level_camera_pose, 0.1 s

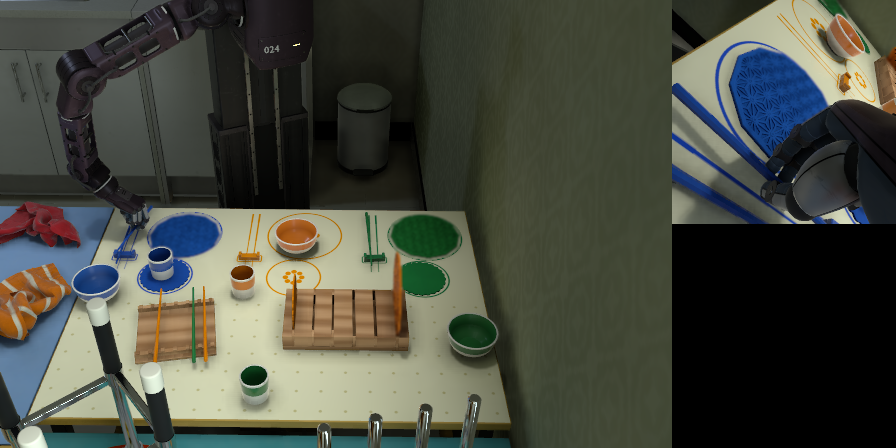R -503 1144 1486, 0 100 -6, 100 -1 -6, 4, tips 14 31 104, 19 48 105, 6 47 105, -9 35 51, -18 34 46. Base. Camera 1177, 0 61 79, 100 -1 0
R374786621500600494600499494004t500500500i500500500m500500500r500500500l500500500 B500500500

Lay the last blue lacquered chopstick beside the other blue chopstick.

R374789621500600494600500494000t499503499m500498499
